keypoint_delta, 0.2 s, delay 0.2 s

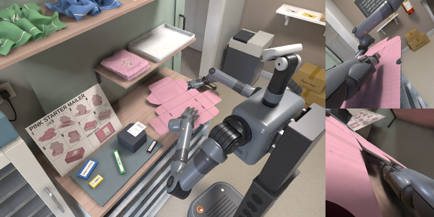R 194 1119 1272, -40 91 -4, -91 -40 -8, 28, tips 58 103 74, 33 142 97, 6 153 102, -22 144 97. L 164 1098 962, 16 94 30, -44 34 -83, 28, tips 58 -103 74, 33 -143 96, 6 -153 101, -22 -145 97. Base. Camera 1933, 0 71 71, 100 0 0

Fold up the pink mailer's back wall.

R497474498515501502521511500t500500500i500500500r500500500 L500538499502498506497500498t500500500i500500500m500500501r500501501 B500500500
